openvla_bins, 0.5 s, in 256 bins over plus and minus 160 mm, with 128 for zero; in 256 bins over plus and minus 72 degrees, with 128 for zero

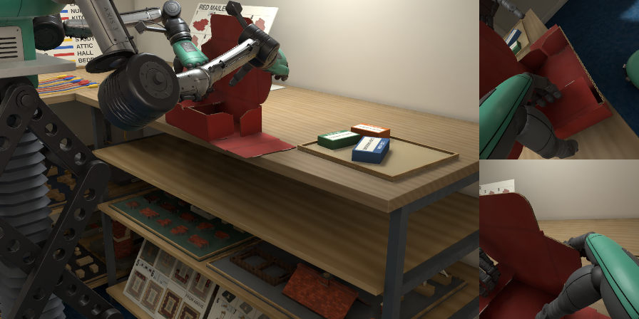R 31 -196 1297, -40 40 83, 76 -37 54, 96, tips 15 -12 123, 21 106 124, 4 106 125, -12 107 121, -28 104 102. L -135 -175 1488, 0 94 34, -58 -28 77, 70, tips 15 -5 124, 21 -89 125, 4 -90 126, -13 -90 121, -28 -91 109. Base. Camera 1205, -1 -95 -32

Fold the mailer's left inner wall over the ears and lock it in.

124 132 116 129 138 131 255 128 128 128 128 128 128 128 128 128 128 128 128 128 128 128 130 154 135 112 135 119 121 128 118 128 128 139 128 128 132 128 128 139 128 128 139 128 128 128 128
